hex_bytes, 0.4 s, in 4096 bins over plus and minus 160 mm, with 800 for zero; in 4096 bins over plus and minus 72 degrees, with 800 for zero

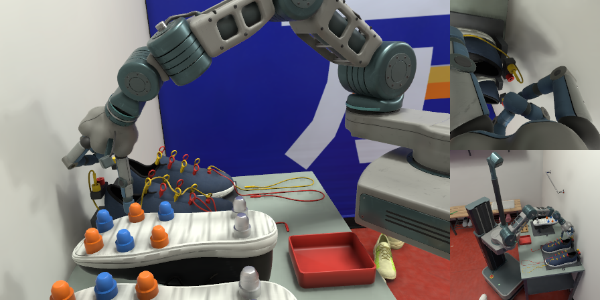R -296 258 663, -61 72 33, -59 -69 42, 84, tips 0 -127 135, 7 0 128, 0 -24 98, -7 0 129. Base. Camera 433, -2 34 94, 100 7 0

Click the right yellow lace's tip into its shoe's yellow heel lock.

8067808F58008008007A7800800800800800800800800800800800800800800800
